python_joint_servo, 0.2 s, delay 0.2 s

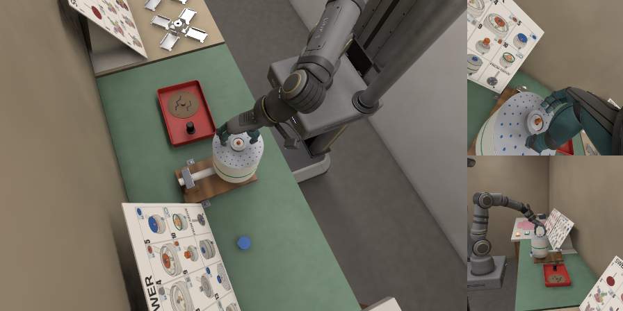R joints -29 4 12 107 -41 58 82, 429 204 212, 0 0 -100, 93 -38 0, 53, tips 12 5 104, 20 73 105, 5 70 105. Torso joints 501. Base. Camera 575 450 804, -19 -33 -92, -93 37 5
arm.servo_j([-0.504, 0.067, 0.218, 1.874, -0.707, 1.005, 1.436])
arm.gripper.move(0.053)
arm.move_thumb(0.012, 0.005, 0.104)
arm.move_index(0.020, 0.073, 0.105)
arm.move_middle(0.005, 0.070, 0.105)
torso.move(0.501)
base.move(0.000, 0.000, 0.000)

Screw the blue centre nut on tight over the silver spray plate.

arm.servo_j([-0.523, 0.188, 0.265, 1.687, -0.667, 0.923, 1.163])
arm.gripper.move(0.052)
arm.move_thumb(0.013, 0.007, 0.104)
arm.move_index(0.020, 0.072, 0.105)
arm.move_middle(0.005, 0.071, 0.105)
